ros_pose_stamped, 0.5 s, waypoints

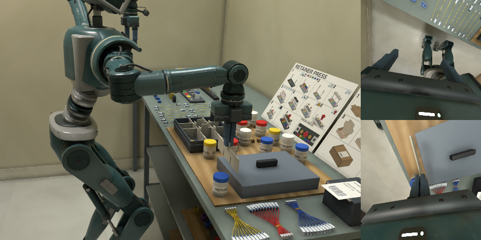R 279 -597 148, 0 0 -100, 98 -21 1, 2. L 240 258 325, 0 0 -100, 0 -100 0, 110. Base. Camera -271 -1431 566, 40 85 -34, 91 -41 4
right_pose: {position: {x: 0.2789, y: -0.5965, z: 0.1477}, orientation: {x: 0.777, y: 0.629, z: 0.001, w: 0.002}}
right_gripper: {position: 0.0018}
left_pose: {position: {x: 0.2396, y: 0.2584, z: 0.3246}, orientation: {x: -1.000, y: 0.000, z: 0.000, w: 0.000}}
left_gripper: {position: 0.1100}
base: {forward: 0.0000, left: 0.0000, turn_left: 0.000}

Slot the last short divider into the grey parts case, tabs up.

right_pose: {position: {x: 0.3231, y: -0.4739, z: 0.1577}, orientation: {x: 0.941, y: 0.340, z: -0.003, w: -0.001}}
right_gripper: {position: 0.0000}
left_pose: {position: {x: 0.2394, y: 0.2578, z: 0.3248}, orientation: {x: -1.000, y: 0.000, z: 0.000, w: 0.000}}
base: {forward: 0.0000, left: -0.0001, turn_left: 0.000}
